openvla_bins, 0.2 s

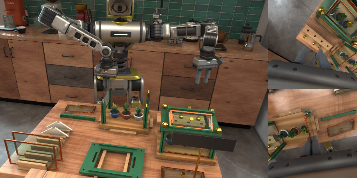R -143 -5 1164, -4 89 46, -99 -10 10, 4. L 340 -42 1108, -4 89 46, -95 10 -29, 36. Base. Camera 735, 5 -89 -46

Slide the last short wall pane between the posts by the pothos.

127 147 138 129 128 129 0 128 128 128 128 128 128 84 128 128 128
